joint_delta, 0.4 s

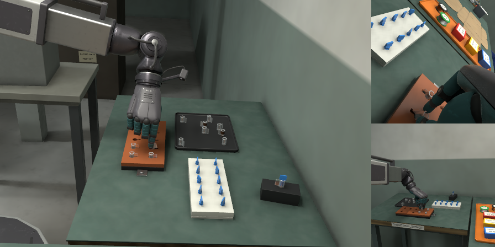R joints 12 77 123 -35 -84 96, 600 -222 41, -7 5 -100, -23 -97 -3, 0, tips 22 36 123, 22 58 122, 6 29 74, -8 26 66, -19 29 67. Torso joints 679. Base. Camera 449 -970 495, 27 84 -46, 96 -28 7

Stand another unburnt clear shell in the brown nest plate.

R500501514503473479500t501506498i499496499m500500500r499500502l502500498 B500500500
